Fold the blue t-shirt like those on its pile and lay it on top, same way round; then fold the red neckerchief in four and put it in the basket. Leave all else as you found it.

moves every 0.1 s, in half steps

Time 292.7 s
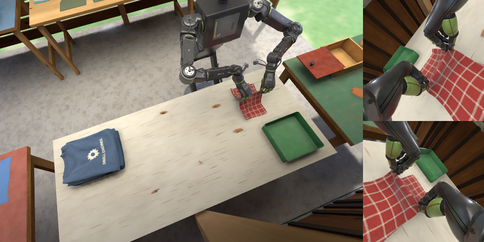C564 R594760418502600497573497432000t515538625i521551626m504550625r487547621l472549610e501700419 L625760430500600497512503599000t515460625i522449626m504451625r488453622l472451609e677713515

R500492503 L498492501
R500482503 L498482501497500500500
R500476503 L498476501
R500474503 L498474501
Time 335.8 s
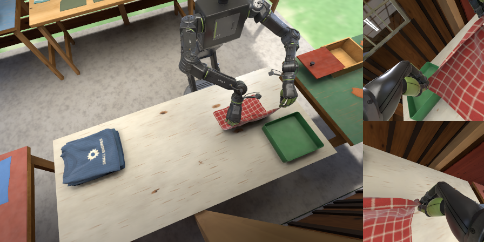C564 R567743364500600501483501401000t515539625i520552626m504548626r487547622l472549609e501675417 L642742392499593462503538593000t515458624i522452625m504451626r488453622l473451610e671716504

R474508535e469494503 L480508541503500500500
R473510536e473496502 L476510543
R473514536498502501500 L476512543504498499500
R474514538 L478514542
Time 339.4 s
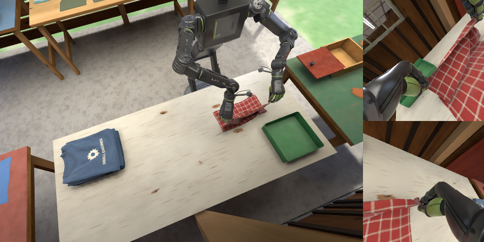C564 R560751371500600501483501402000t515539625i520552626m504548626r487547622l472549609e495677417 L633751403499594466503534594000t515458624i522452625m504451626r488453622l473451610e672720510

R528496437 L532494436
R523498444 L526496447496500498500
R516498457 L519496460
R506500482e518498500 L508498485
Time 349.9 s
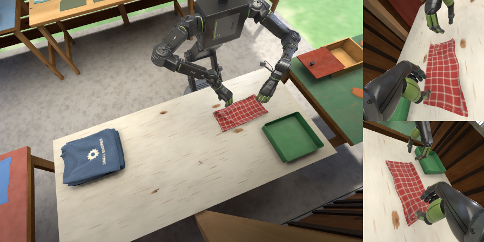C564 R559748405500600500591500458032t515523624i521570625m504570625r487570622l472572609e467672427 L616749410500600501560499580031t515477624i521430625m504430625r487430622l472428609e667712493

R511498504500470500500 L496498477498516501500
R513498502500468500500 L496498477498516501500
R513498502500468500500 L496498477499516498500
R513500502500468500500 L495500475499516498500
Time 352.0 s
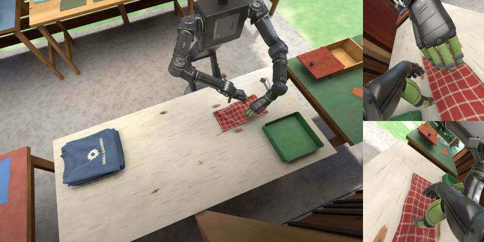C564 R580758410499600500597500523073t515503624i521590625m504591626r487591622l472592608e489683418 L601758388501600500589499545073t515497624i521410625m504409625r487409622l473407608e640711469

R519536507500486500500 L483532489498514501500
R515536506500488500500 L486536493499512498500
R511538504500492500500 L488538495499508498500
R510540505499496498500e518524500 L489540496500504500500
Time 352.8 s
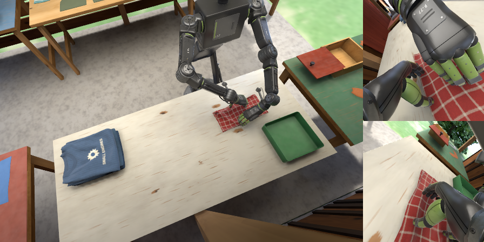C564 R585775412499600500594501535073t515503624i521590625m504591626r487591622l472592608e498695418 L596774385500600500594500535073t515497624i521410625m504409625r487409622l473407608e623710463

R503514503 L500512503
L500504503500500500500
hold
hold
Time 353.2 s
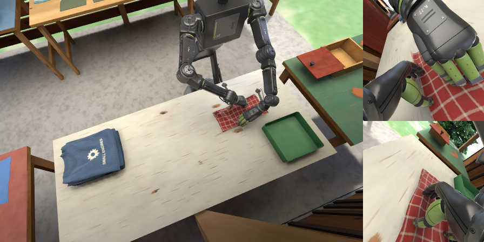C564 R585776412499600500594501534073t515503624i521590625m504591626r487591622l472592608e498696418 L596776385500600500594500534073t515497624i521410625m504409625r487409622l473407608e620710462

R498500501
R498508501 L501508504
R501516502500500497500 L500516506
R503520500 L500520506
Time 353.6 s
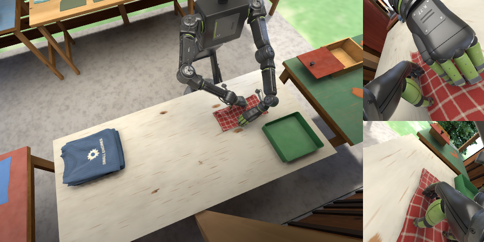C564 R585779412500600500594500534073t515503624i521590625m504591626r487591622l472592608e498698418 L596778385500600500594500534073t515497624i521410625m504409625r487409622l473407608e619710462

R502518499 L498518507
R501514502 L499516508
R500514500 L501514507
L502512506i501499500
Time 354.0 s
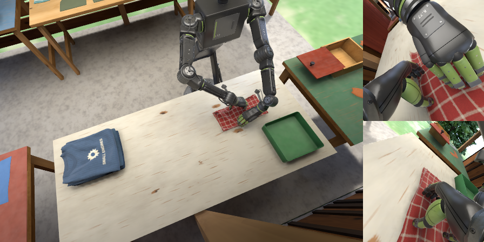C564 R586780412501600500594499534074t516501624i521590625m504590625r487591622l472592608e499700419 L595779385499600499594501535072t514497624i520410625m504411625r487409622l473407608e617710462

Rt499502500 L501510504m500498501
R497512503t499503500
R497510503 Lt501500500m500497501
Rm499502500
Rt498503500 Lt501499500
Rt498504501m499502501
Lm500496501
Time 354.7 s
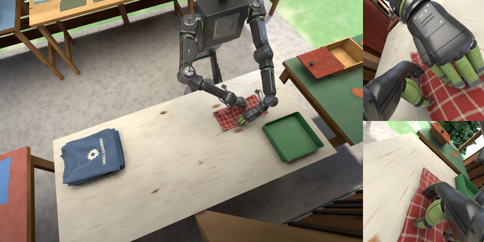C564 R586780412500600500594500534074t515502624i521590625m504591625r487591622l472592608e499700419 L595779385499600499594501535072t515497624i521409625m504410625r487409622l473407608e617709461

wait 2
Lm500496502
Rt498504500m500502500 Lt501500500
Rt499505500i500494500m500496500r500495500l500495501 Lt501495500i500505500m500503501r500505500l500503501
Rt500504500m500495500 Lt500495500m500505500
Rr500495500l500496500 Lt500495500i500505500r500505500l500506501
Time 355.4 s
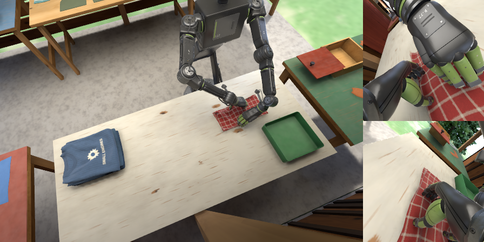C564 R586780412500600500594500534070t515502624i521585625m504588625r487587622l473584611e499700419 L595779385499600499594501534067t515495624i521413625m504412625r487413622l473410609e617709461

Rt500505500i500495500m500495500r500495500l500500499 L502510506t500495500i500505500m500505500r500505500l500506501
Ri500495500m500495500r500495500l499502498 Lt500495500i500505500m500505500r500505500l500506500
Ri500495500m500495500r500495500 Lt500495500i500505500m500505500r500505500l500505500
Rt500506500i500495500m500495500r500495500 Lt500495500i500505500m500499500r500505500l500504500
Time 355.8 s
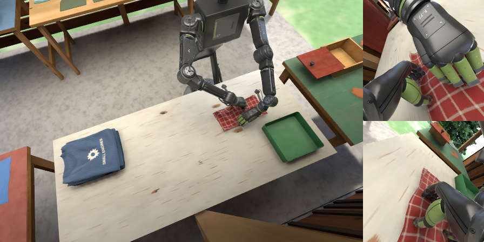C564 R586780411500600500594500534064t515504624i521581625m504583625r487582622l472585609e499700419 L595779385499600499594501534060t515491624i521416625m504416625r487419622l473418609e617709461

Rt500506500i500495500m500495500r500495500l500497499 Lt500495500i500505500r500505500l500505500
Rt500506500i500495500m500495500r500495500l500494500 Lt500495500i500505500r500505500
Rt500506500i500495500m500495500r500495500l500494500 Lt500495500i500505500r500505500l500504500
R497510503t500507500i500495500m500495500r500495500l500494500 Lt500495500i500505500r500505500l500504500
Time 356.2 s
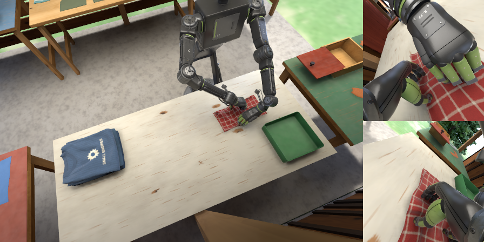C564 R586780411500600500594500534056t515507624i521576625m504578625r487575622l472579609e499700419 L595779385499600499594501534056t515487624i521418625m504415625r487425622l473423609e617709461

Ri500495500m500495500r500495500l500494500 L502512506t500495500i500505500r500505500l500505500
Rt500507500i500495500m500496500r500495500l500494500 Lt500497500i500502500m500501500r500496500l500497500
Rt500507500i500495500m500496500r500495500l500494500 L504510505t501493500i500504500m500502501r500495500
Rt500507500i500495500m500496500r500495500l500494500 Lt501490499i500506500m500504500
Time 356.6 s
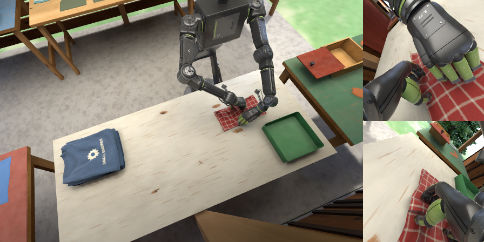C564 R586780411500600500594500534046t515511624i521572625m504572625r487569622l472571609e499700419 L595779385499600499594501535051t515483624i521420625m504416625r487423622l473421609e617709461

Rt500507500i500495500m500496500r500495500l500495500 Lt501490499r500499500l500499500
Rt500507500i500495500m500496500r500495500l500495500 L502512506t500492499i500507500m500504500r500502500l500502500
Rt500507500i500495500m500496500r500495500l500495500 Lt500494499i500507499m500504500r500504500l500504500
Rt501507500i500495500m500496500r500495500l500495500 Lm500504500
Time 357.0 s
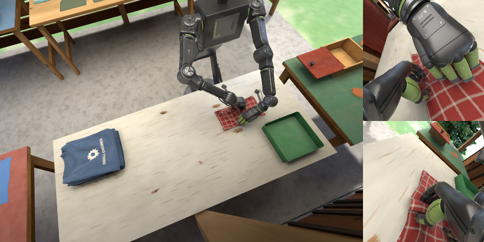C564 R586780411500600500594500534037t514515624i521567626m504567625r487563622l472565609e499700419 L595779385499600499594501534036t515474623i521425625m504421625r487425622l472423609e617709461

Rt501507500i500495500m500496500r500495500l500495500 Lt500496499i500506499m500504500r500504500l500504500
R497510503t501507500i500494500m500496500r500495500l500495500 Lt500497500i500505500
Rt500507500i500494500m500496500r500495500l501495500 Lt500497500m500503500r500503500
Rt500507500i500494500m500496500r500495500l501495500 Lt500497500i500504500l500502500
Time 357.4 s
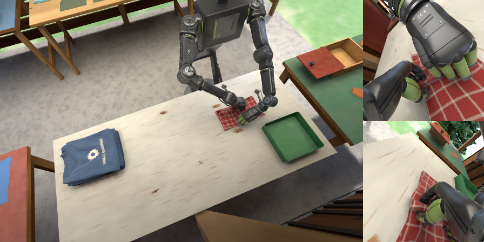C564 R586780411501600500594500534026t515520624i521561626m504563625r487557622l472559609e499700419 L595779385499600499594501534029t516471623i521428625m504424624r487429622l472426609e617709461

Rt500507500i500494499m500496500r500495500l500495500 Lt500497500i500505500m500502500r500502500l500503500
Rt500507500i500493499m500496500r500495500l500496500 L507512505m500502501r500502500
Rt501507500i500494500m500495500r500495500l500495500 Lt500497500i500504500m500503501r500502500l500502500
Rt501508500m500495500r500494500l500495500 Li500505499m500503500r500503500l500502500
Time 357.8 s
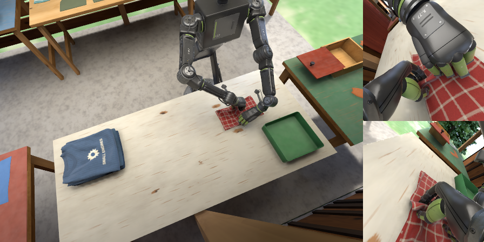C564 R586780411500600499594500534016t514525625i521554626m504557625r487551622l472553609e499699419 L595779385499600499594501534023t516467623i521432625m504427625r487431622l472429609e616709461

Rt501509500i500495500m500495500l500495500 Lt500497500i500504500l500503500
Rt500509500i500494499m500495500 Lt500497499i500504500m500502500r500503500
R498510504t500503499i500494498m500495500 Lm500502500l500502500
R498510504m500495500 Lt500498499i500504499r500502500l500502500
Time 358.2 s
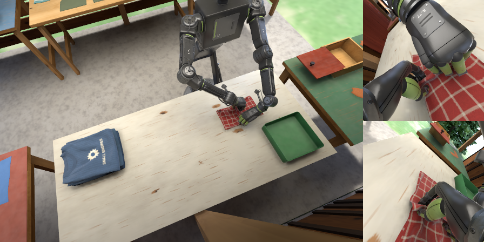C564 R586780411500600500594500534006t514529625i521549625m504551625r487547622l472549609e499699419 L595779385499600499594501534017t516464622i521435624m504430624r487434622l472432609e616709461

Rm500495500 Li500503500
Rt501508499i499500500m500501500 Lt500499500i500503500m500501500r500501500
Rt501513498i500498499m500501499 L505510506
Rt502516497i500496499m500500499 Lr500501500l500501500
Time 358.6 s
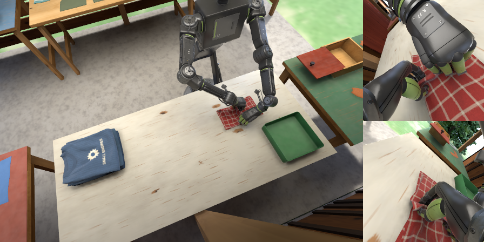C564 R586780411500600500594500534003t514532625i521549625m504550624r487547622l472549609e499700419 L595779385499600499594501534014t516463622i521437624m504431624r487436622l472433609e616709461

R500510503 Lt500499500i500502500m500501501
Li500502500r500501500l500502500
Rt501513497i499494498 L505512506t500498500r500501500
Rm501497500 Li500503500m500501500r500502500
Rm501497499
Lt500499500m500501500l500501500
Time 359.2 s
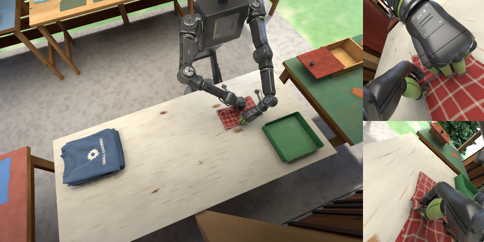C564 R586780411501600500594500534002t515533625i521549625m504550625r487547622l472549609e499700419 L594779385499600499594501534010t516461622i521439624m504434624r487438622l472436609e616709461

Rt501514496i499493498 Lt500498500i500502500m500501500r500501500
Li500502500r500501500l501502500
Li500502500
Lt500498500i500502500m500501501r500502500
Rm500497499 Li500502500l500501500
R497510503 Li500503499m500501500l500501500
Lt500498499m500502500r500502500l500502500
Li500503500
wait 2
Lt500497499
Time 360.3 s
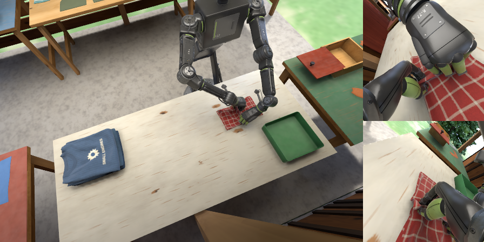C564 R586780411501600500594499534001t514533625i521548625m504550625r487547622l472549609e499700419 L595779385499600499594501534005t516460622i521442624m504437624r487442622l473440609e616709461

Ll500501500
L507512505i500502499
R497512503 Lr500501500
hold
L507510505
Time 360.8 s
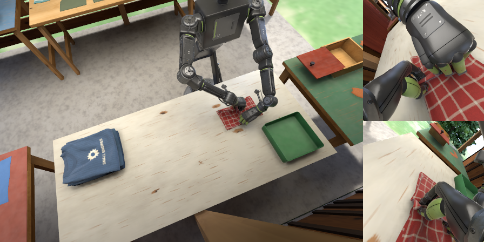C564 R586780411501600500594499534001t514533625i521548625m504550625r487547622l472549609e499700419 L595779385499600499594501534005t516459622i521442624m504437624r487442622l473441609e615709461

R497510503
hold
L505512506
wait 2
R497512503
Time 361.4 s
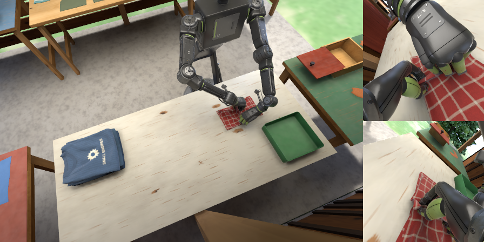C564 R586780411501600500594499534001t514533625i521548625m504550625r487547622l472549609e499700419 L595779385499600499594501534005t516459622i521442624m504437624r487442622l473441609e616709461

hold
hold
R497510503
hold
hold
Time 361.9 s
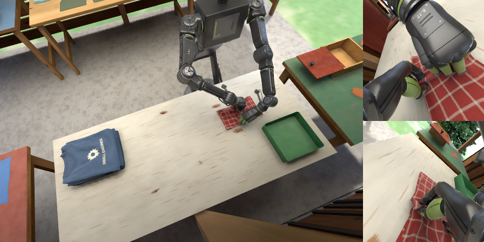C564 R586780411501600500594499534001t514533625i521548625m504550625r487547622l472549609e499700419 L595779385499600499594501534005t516459622i521442624m504437624r487442622l473441609e616709461

hold
hold
R497512503 L507510505
hold
L504512505
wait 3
R497510503t502516495i499493497m500496498 Lt500495499i500503500m500501500
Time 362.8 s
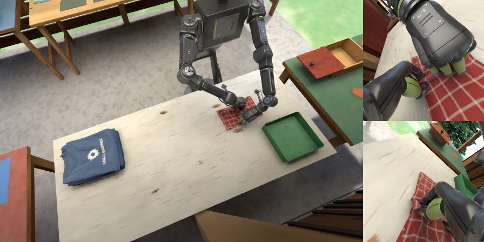C564 R586780411501600500594499534001t514533625i521548625m504550625r487547622l472549609e499700419 L595779385499600499594501534005t516459622i521442624m504438624r487442622l473441609e616709461

Rt502522493i499490496m500495498 L505510506t500490497i500506499m500502500
R497508503i499489496 L505508506t501489496i500507498
Rt503523492 Lt501489496m500503500r500501500l500501500
R497506503m501494497 L504508505t501489496i500508497m500503499
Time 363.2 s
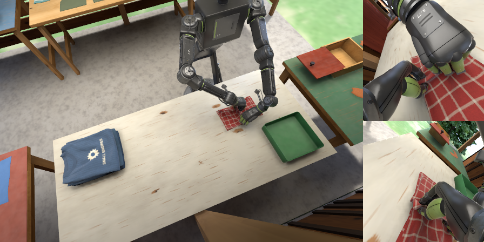C564 R586779411501600500594500534000t515534625i523548625m504549625r487547622l472549609e499700419 L595779385500600499594501534001t516458622i521443624m504440624r487442622l473441609e618710462

L501506504
Lr500502500l500501500
hold
hold
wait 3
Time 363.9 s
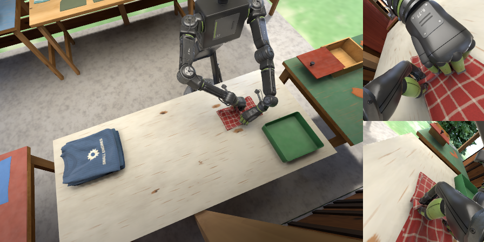C564 R586779411501600500594500534000t515534625i523548625m504549625r487547622l472549609e499700419 L595779385500600500594500534001t516457622i521443624m504440624r487444622l473442609e618710462

R498498504 L503496503
R498490504 L503488503
R498480504 L501478502
R500472503 L500472503e529490504
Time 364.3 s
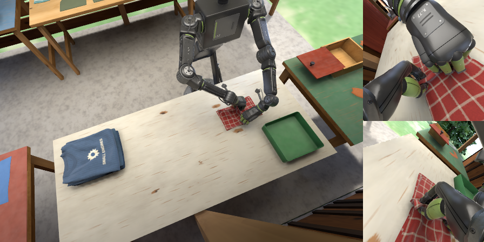C564 R586777411500600500594500534000t514536624i523548625m504549625r487547622l472549609e498698418 L595776385500600500594500534000t517457622i521443624m504441624r487444622l473442609e622711463

R500470503 L500468503e531482500
R500470503 L501470502
R500472503 L501472502
R500472503 L500470500
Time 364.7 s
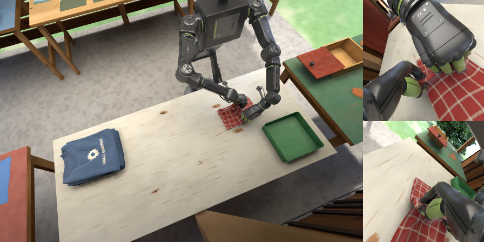C564 R586770412500600500594500534000t514536624i523548625m504549625r487547622l472549609e496694418 L595770385500600500594500534000t517457622i521443624m504441624r487444622l473442609e628708463

R500476503501500502500 L501474502
R498480504 L500480503
Rt503520493 L500490503
R500498503
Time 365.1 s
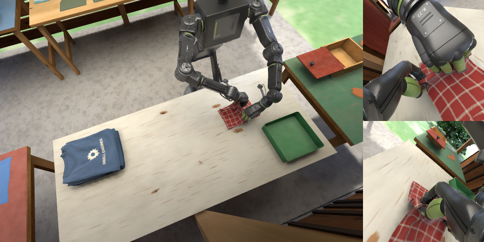C564 R586766412500600500594500534000t514536624i523548625m504549625r487547622l472549609e496692418 L595765386500600500594500534000t517457622i521443624m504441624r487444622l473442609e630706464

hold
L501500502
R500500503 L501498502
R500494503 L500492500
R500486503 L498486501
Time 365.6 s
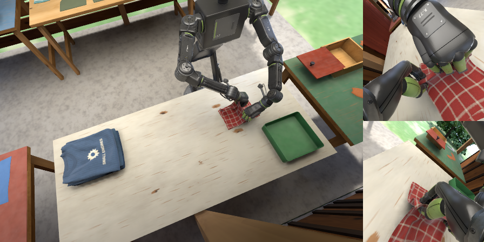C564 R586765412500600500594500534000t513536624i523548625m504549625r487547622l472549609e496691418 L595764385500600500594500534000t517457622i522443624m504441624r487444622l473442609e630706463

R498476501e494480500 L500476503
R500468503e494478500 L501468502
R500460503e496476498 L501460502501500502500
R500456503e494476500 L500454503
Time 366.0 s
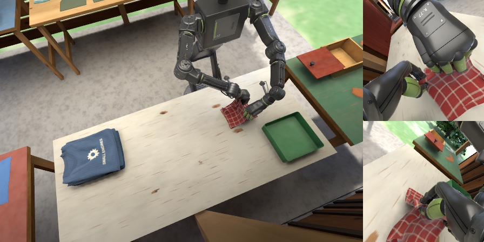C564 R586758412500600500594500534000t513536624i523548625m504549625r487547622l472549609e495687417 L595757385500600501594500534000t517457622i522443624m504441624r487444622l473442609e633703463

R500454503500500500500e494474500 L500452503
R501450502 L500448500
R500456503 L501456502
R500452503 L501452502
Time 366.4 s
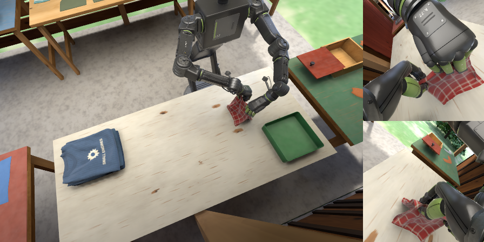C564 R586747412500600500594500534000t513536624i523548625m504549625r487547622l472549609e493681417 L595746385500600501594500534000t517457622i522443624m504441624r487444622l473442609e635699463

R501454504 L501454502
R501458504 L501456502
R504458505e501476502 L504456502498498501500
R507458505e504474502 L508458504
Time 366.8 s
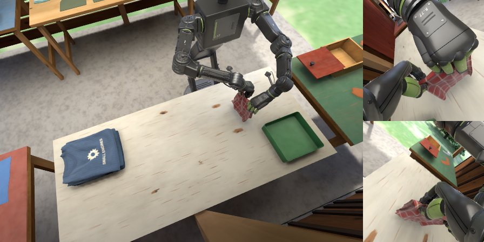C564 R586737412500600500594500534000t513536624i523548625m504549625r487547622l472549609e493677418 L596737386500600500594500535000t517457622i522443624m504441624r487444622l473442609e637694463

R515458508e511476501 L516456507
R523458512e514478501 L522456510
R529458515e524476501 L529458512
R534462516 L534462513
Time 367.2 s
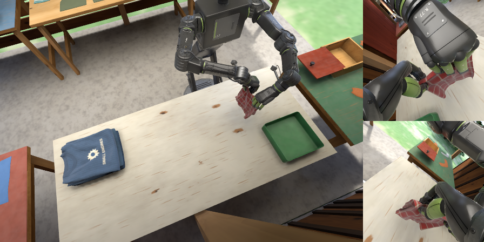C564 R591728414500600500594500534000t513536624i523548625m504549625r487547622l472549609e496671418 L601727387500600500594500535000t517457622i522443624m504441624r487444622l473442609e641690464

R537468516 L539468515
R537474516 L537472516
R535478517499500498500 L537478516e524486513
R535482517 L537482516e523484512
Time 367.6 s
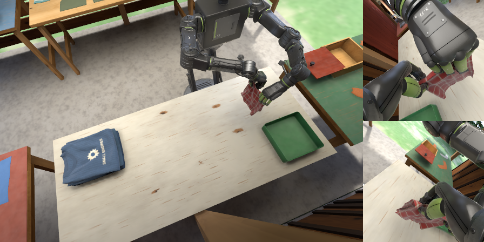C564 R599722417500600500594500535000t513536624i523548625m504549625r487547622l472549609e503668418 L609721390500600500594500535000t517457622i522443624m504441624r487444622l473442609e647687467

R538484517 L540484516
R541488518 L543486516
R545490519 L544490518
R545490519 L544490518
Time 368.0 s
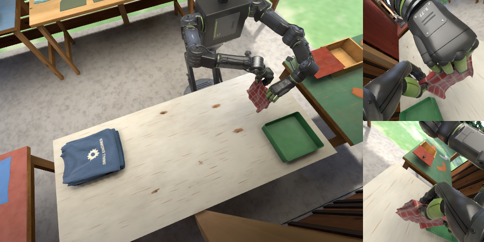C564 R609719420500600500594500535000t513536624i523548625m504549625r487547622l472549609e511666419 L618718394500600500594500535000t517457622i522443624m504441624r487444622l473442609e652686471

R540494519 L541494518
R534496516 L534496513
R526500512 L525498511
R518502509 L518500509
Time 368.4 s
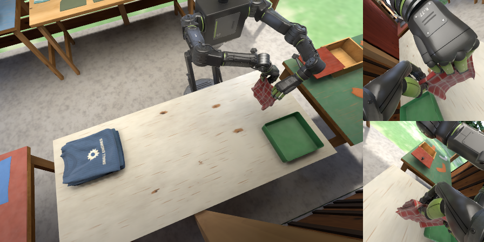C564 R615718423500600499594500535000t513536624i523548625m504549625r487547622l472549609e518665420 L625717396499600500594501535000t517457622i522443624m504441624r487444622l473442609e656686474

R508502506 L510502505
hold
hold
hold
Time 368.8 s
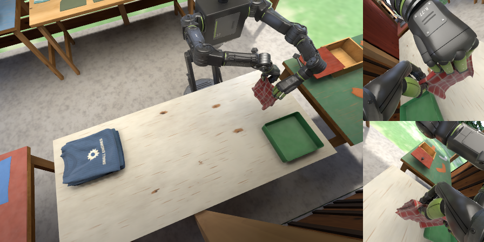C564 R616718423500600499594500535000t513536624i523548625m504549625r487547622l472549609e519665420 L626717397499600500594501535000t517457622i522443624m504441624r487444622l473442609e656686474

hold
hold
hold
hold
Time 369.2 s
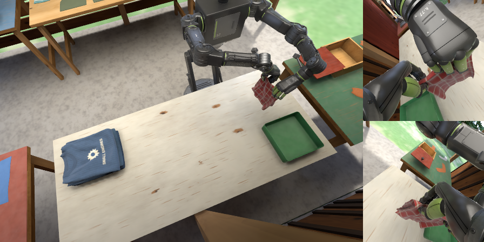C564 R616718423500600499594500535000t513536624i523548625m504549625r487547622l472549609e519665420 L626717397499600500594500535000t517457622i522443624m504441624r487444622l473442609e656686474

hold
hold
hold
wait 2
B502500500
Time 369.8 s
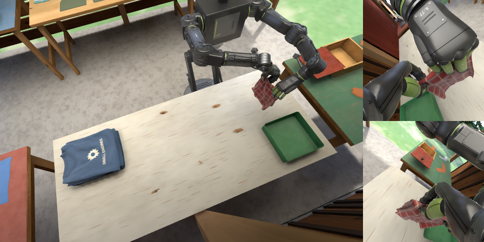C564 R616718423500600499594500535000t513536624i523548625m504549625r487547622l472549609e519665420 L626717397499600500594500535000t517457622i522443624m504441624r487444622l473442609e656686474

B509500500
B519501499
B530501499
B538501499
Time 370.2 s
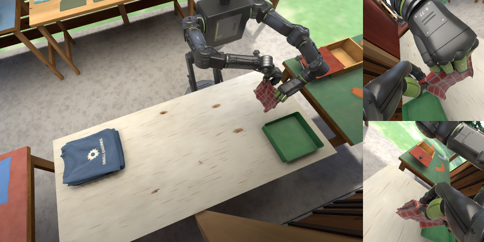C564 R619718416500600499594500534000t513536624i523548625m504549625r487547622l472549609e522666413 L628717390500600500594500535000t517457622i522443624m504441624r487444622l473442609e659686467

B543501499
B545502499
B545502499
B542501499
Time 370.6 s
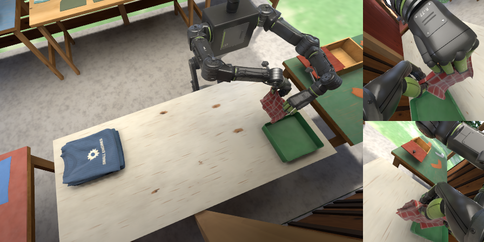C564 R626719397500600500594500534000t513536624i523548625m504549625r487547622l472549609e530666395 L636718371499600500594500534000t517457622i522443624m504441624r487444622l473442609e667686449

B536501499
B527501499
R497498505500500500500 B517501500
hold
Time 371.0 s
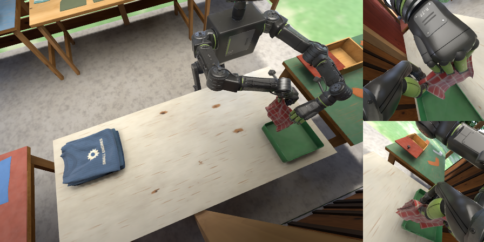C564 R631719385500600500594500534000t513536624i523548625m504549625r487547622l472549609e534665384 L641718359499600500594500534000t517457622i522443624m504441624r487444622l473442609e672686437

hold
hold
hold
hold
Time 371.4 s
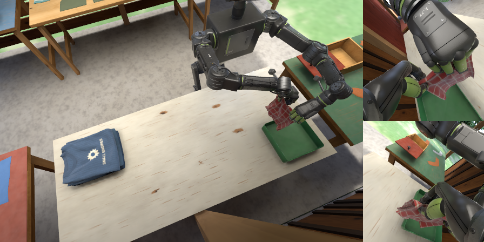C564 R631718386500600500594500534000t513536624i523548625m504549625r487547622l472549609e534666384 L640717360500600500594500534000t517457622i522443624m504441624r487444622l473442609e672686437

hold
hold
hold
hold
